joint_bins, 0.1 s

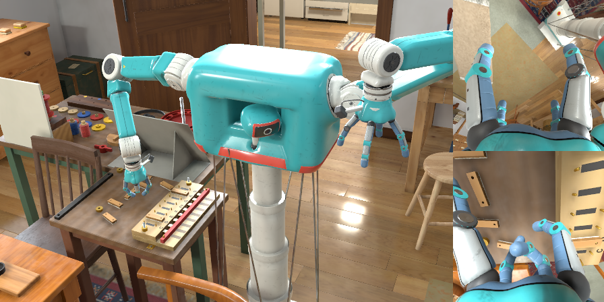R joints -33 82 -29 124 42 -53 7, 86 -479 86, -9 -6 -99, 81 57 -11, 71, tips 0 -102 103, 18 0 123, 0 -17 79, -18 0 123. L joints 14 123 14 123 -48 94 -51, 269 379 559, 0 0 -100, 1 -100 0, 126, tips 0 73 123, 73 0 123, 0 -73 123, -73 0 123. Torso joints 631. Base. Camera 1318 573 1162, -76 -41 -50, -45 89 -6

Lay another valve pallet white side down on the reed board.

131 127 136 115 148 131 140 144 128 128 128 128 128 128 128 128 128 128 128 128 127 128 128 128 128 128 128 255 128 128 128 128 128 128 128 128 128 128 128 128 128 128 128 128
